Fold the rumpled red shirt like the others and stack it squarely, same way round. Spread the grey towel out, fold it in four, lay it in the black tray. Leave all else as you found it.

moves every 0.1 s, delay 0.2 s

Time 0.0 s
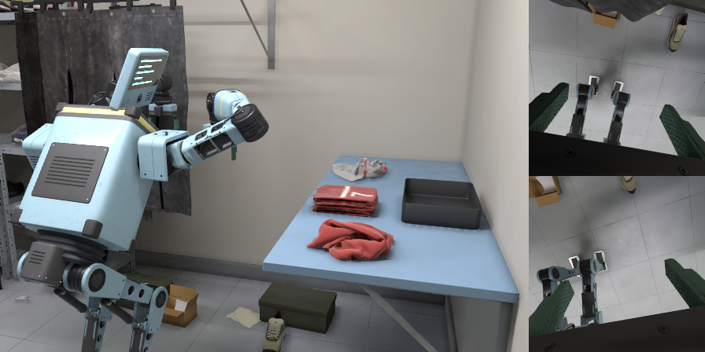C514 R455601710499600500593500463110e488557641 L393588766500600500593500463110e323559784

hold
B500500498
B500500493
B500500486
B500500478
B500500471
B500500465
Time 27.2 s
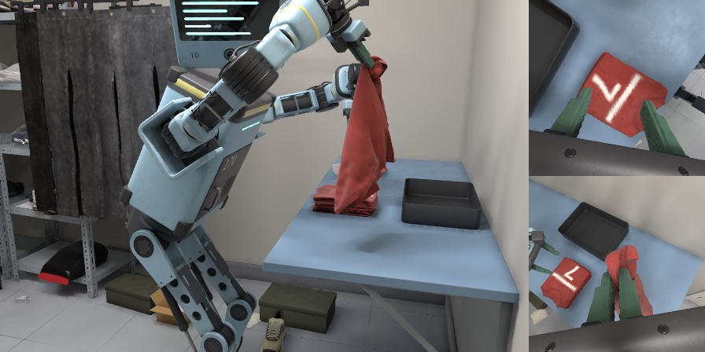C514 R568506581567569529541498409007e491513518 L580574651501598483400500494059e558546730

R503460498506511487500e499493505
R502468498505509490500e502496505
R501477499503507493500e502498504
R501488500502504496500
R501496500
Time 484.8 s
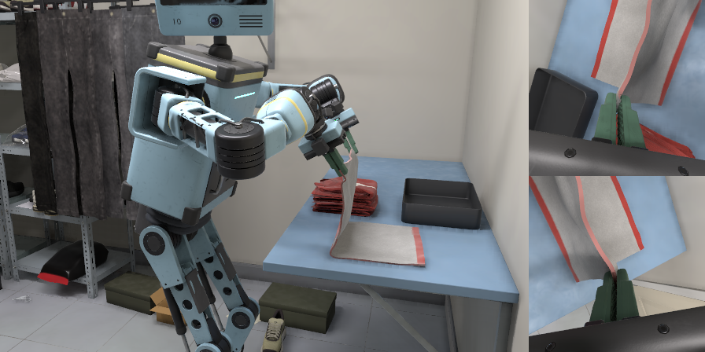C514 R549578559555583509579451462003e486548486 L568579622541583463413548512004e551543719

hold
hold
hold
hold
hold
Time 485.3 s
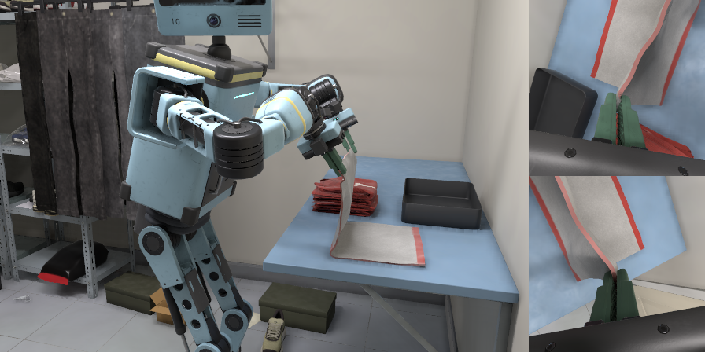C514 R549578559555583508579451462003e486548486 L568579622541583463413548512004e551543719

hold
hold
hold
hold
hold
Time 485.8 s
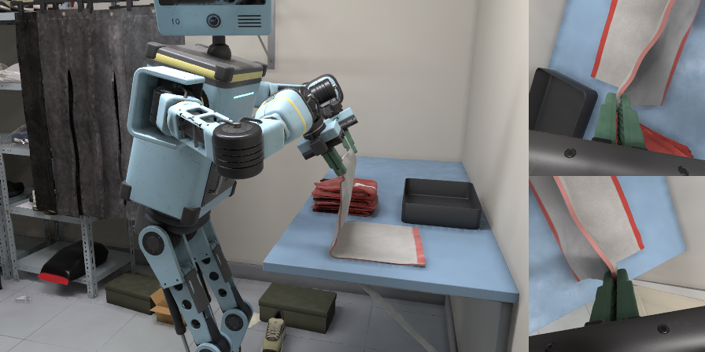C514 R549578559555583508579452462003e486548486 L568579622541583463413548512004e551543719

hold
hold
hold
hold
hold
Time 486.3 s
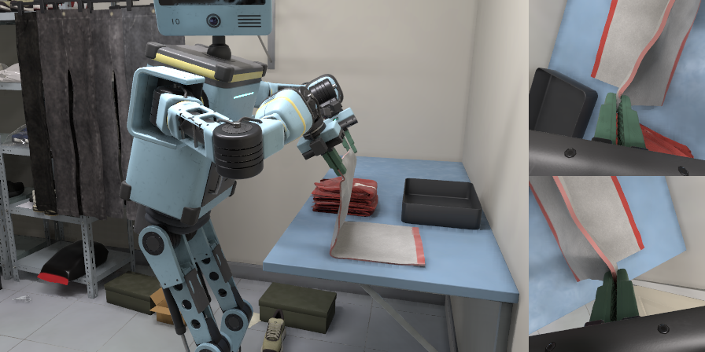C514 R549578559555583508579452462003e486548486 L568579622541583463413548512004e551543719

hold
hold
hold
R504503499500500501500 L504503499501500501500
R508507497500499503500 L508507498501501502500
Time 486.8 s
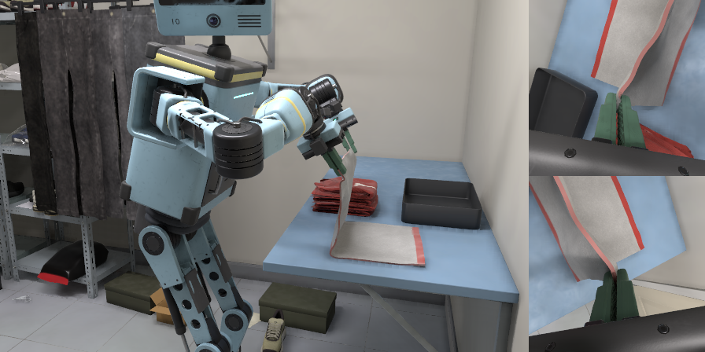C514 R549578559555583508579452462003e486548486 L568579622541583463413548512004e551543719

R513512496500499505500 L512511498502501504500
R516514495500499505500 L515513497503501504500
R517515495500498505500 L516515496503501504500
R517515494500498505500 L516515496503501504500
R516515494500499505500 L516515497503501504500
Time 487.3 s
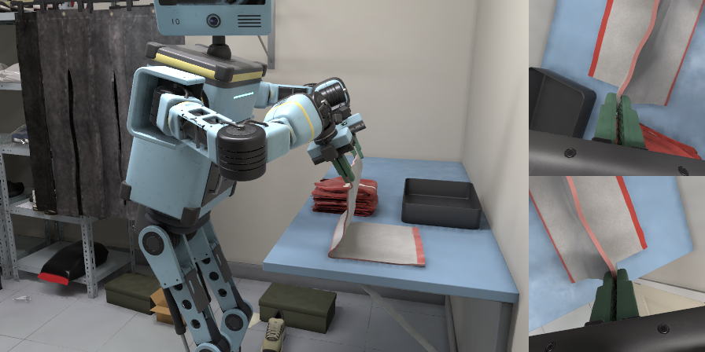C514 R556583557549586509582457463003e488550487 L574584621536587465411543515004e552544717

R516515495500499505500 L516515497502502504500
R517516495499499505500 L516515496502502504500
R517516495499499505500 L515515496503501504500
R516516495500499505500 L515516496503500504500
R515516494500499504500 L515516496503501504500
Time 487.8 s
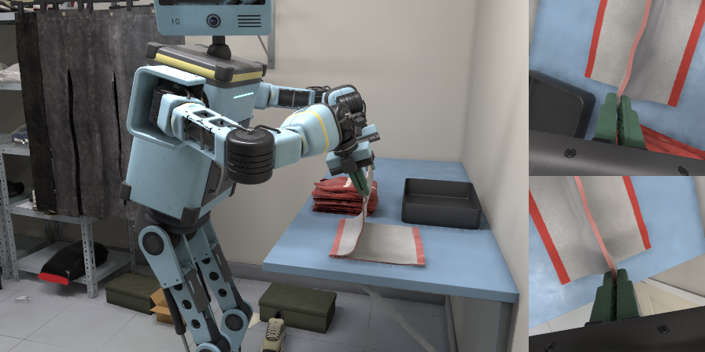C514 R566592554539591510588466466003e493552492 L584594619527591470408534520004e554547711

R515516495500499504500 L514516496502501503500
R516516495499499504500 L514516495502501503500
R516516495499499504500 L515516496503501503500
R516516495500499504500 L515516496503501503500
R515517495500499504500 L514517495502500503500
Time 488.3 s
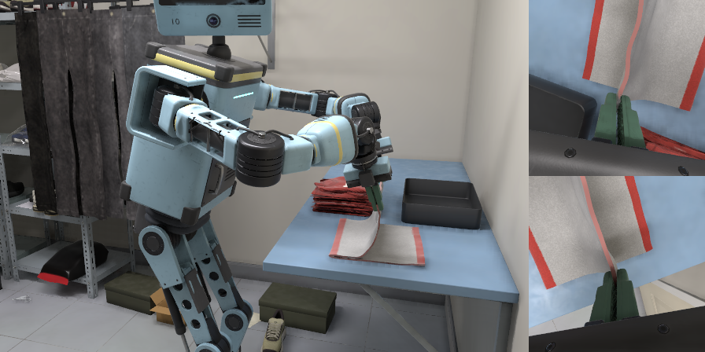C514 R575601551532594510591473467003e498555497 L592603616521594474406527523004e557551704

R515517495499500504500 L514517495502500503500
R515517495499500504500 L514516496502501503500e504502485
R515517496499499504500 L514516496503501503500
R515517496499499504500 L514517496503501503500
R515517495499500503500 L513518496503500503500
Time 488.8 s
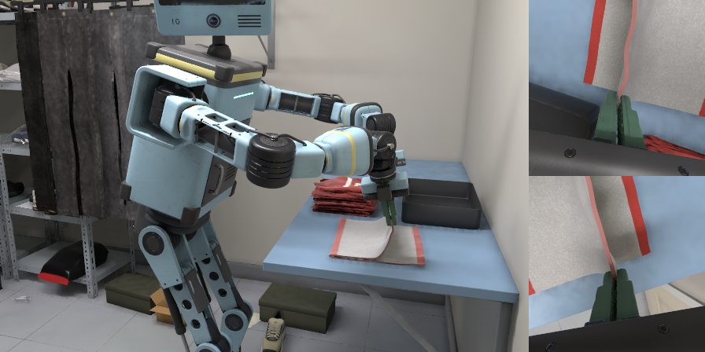C514 R583611548524597510593480469003e504558504 L600612614515596478405520525004e559553695

R514517495499500503500 L513517496502500503500
R514517496499499504500 L513517496502501503500
R514517496499499504500 L513518496503501502500
R514517495499500503500 L513518496503500502500
R512514496499500503500 L511514497502500502500
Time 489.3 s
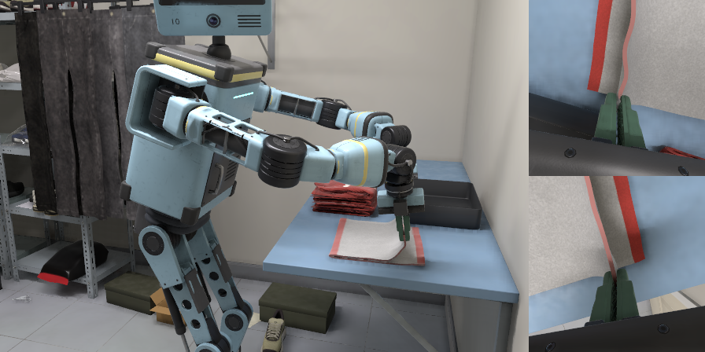C514 R591620546517598509595487470003e510560514 L607622612509598483405513527004e560557684

R508509497 L507509498502500501500
R504504499 L503505499
hold
hold
hold
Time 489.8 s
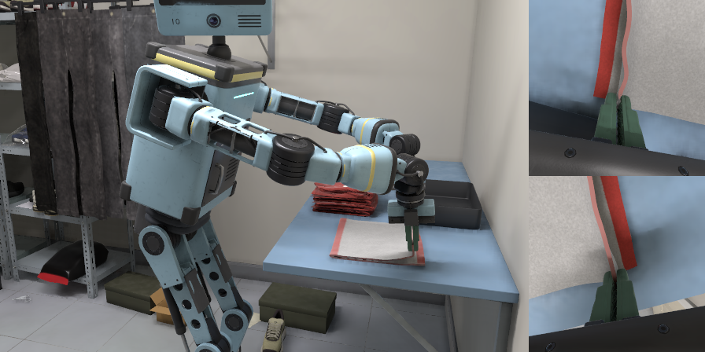C514 R595625545514599509595489470003e514561521 L611626611507599486404511527004e560558678

R500500500500500501500
hold
hold
hold
R501502499 L501502500500500501500
R502504499500500501500 L503505500500500502500
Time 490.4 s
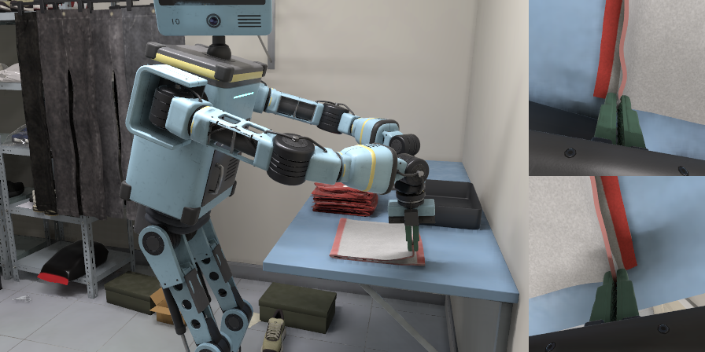C514 R595625545513599509595490470003e514561521 L611626611507599486404511527004e560558678

R503507498500500502500 L504508499501501502500
R505508498500500503500 L505509498501501502500
R505509497500500503500 L505509498501500502500
R505509498500500502500 L506509499501500502500
R505509497499500502500 L506509499502500502500
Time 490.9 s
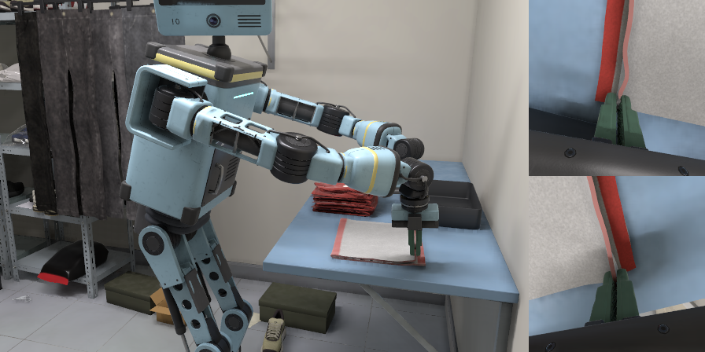C514 R597629544510599509595493471003e517561528 L613630610503599487404507528004e559560672

R505508497499500503500 L505509499502500502500
R504506498 L504508499
R501504499500500501500e508493533 L502506500501500501500
Re505495523
R499501499499500501500
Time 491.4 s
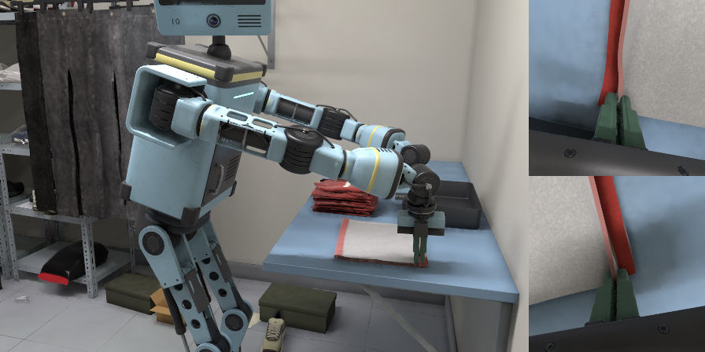C514 R599633543507599509596496471003e522558545 L615634609500599489404503528004e558561664

hold
hold
R504500498499500498515e496505478 L502501500499500498515
R505500498499500495523e490509459 L504500499499500497522
R503500499499500494500 L505500499499500496500
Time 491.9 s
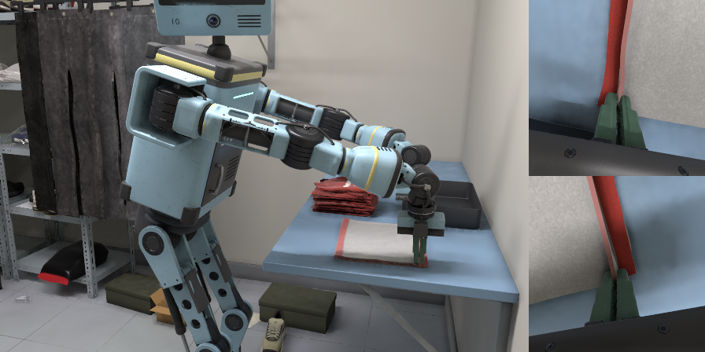C514 R600632543507599508596495471011e521559544 L615634609501599488404505528004e558562665

R503497500499500494500 L504497498498500495500
L501500500
hold
hold
hold
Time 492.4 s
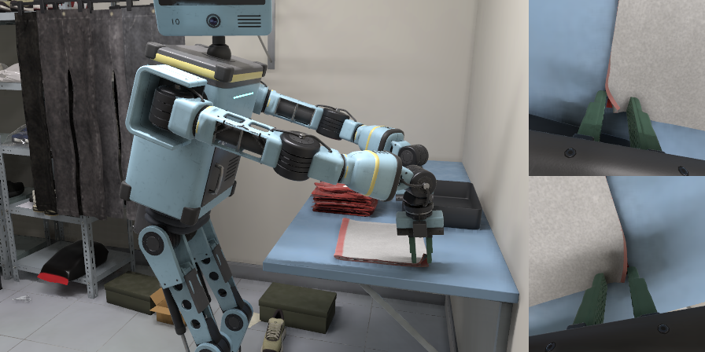C514 R601632542514599506595488471026e518561532 L617634609506599486405510528026e558562667

R500497500501500499504 L500496500500499499504
R499492501501501498512 L500491501499499499512
R498487501 L499486501499500498500
R497484501501500498508 L498483500498500497508e504490515
R498483501501500497500 L499481500498499497500e504489516
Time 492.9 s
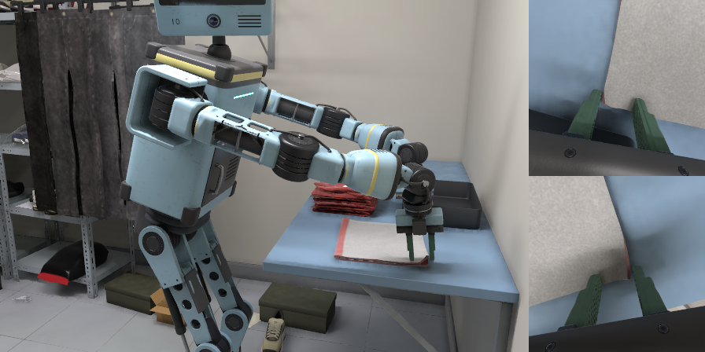C514 R600629542516598507594487470038e517560528 L617631609508599486405512527038e559560670

R498484500501500497504 L499482500498499498504e503492514
R498488501501500498500 L498487500498500499500e502495511
R499489500 L500488501499500498500e501495508
L499494500
hold
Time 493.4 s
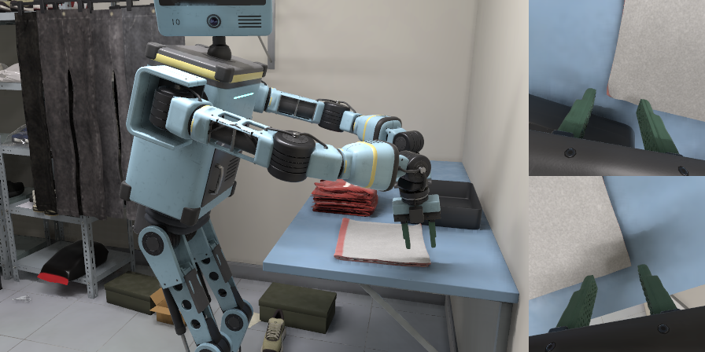C514 R599621543521598508594483470050e514559520 L616622609513598482405517526050e560557677

R500501501
hold
R500499500
hold
hold
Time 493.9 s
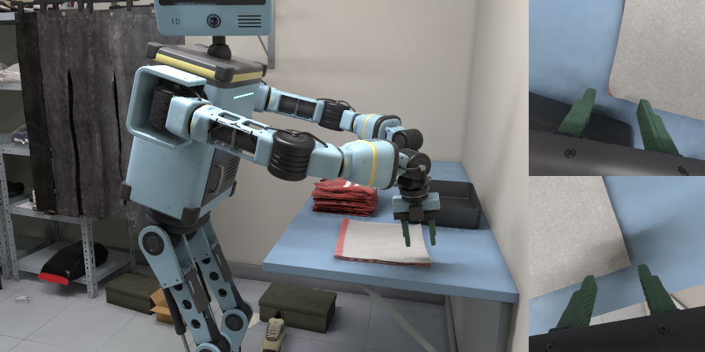C514 R599621543520598508594483470050e514558520 L616622609513598483405517526050e560556677

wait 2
R496497503501504499503 L500498498500503500503
R492494507501509499507 L499495496502507500507
R487490511501513499500 L498491493503511499500
R484488514502516499505 L497490492504513498505
R483487515503517499500 L497489491505514498500
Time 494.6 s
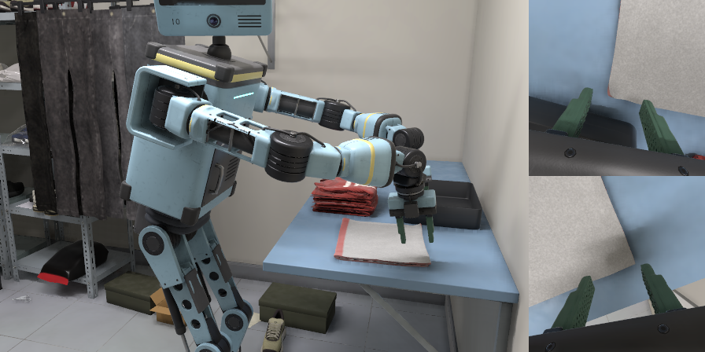C514 R596618546522597507589482458057e512558515 L616620607512598484408517535057e561555676

R483488516503517499505 L498489490504515498505
R483489516502517499500 L498490490504515498500
R484489516502517500505 L498491490504515498504
R484490516503516500500e498497496 L497491491504514498500
R485491516503516499504 L497492490504514498505
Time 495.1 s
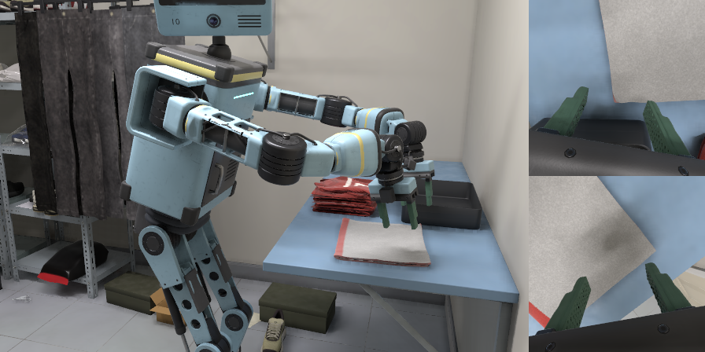C514 R586611554525597503571483431072e508558510 L614614602512599488422517561071e561551669

R485492516502516499500 L498492490504514498500
R485493516502515499505 L497493489504514497505
R486495516503514498500 L498494490504514497500
R486496516503514498505 L497495489504514497504
R486497516503514499500 L497495489504514497500
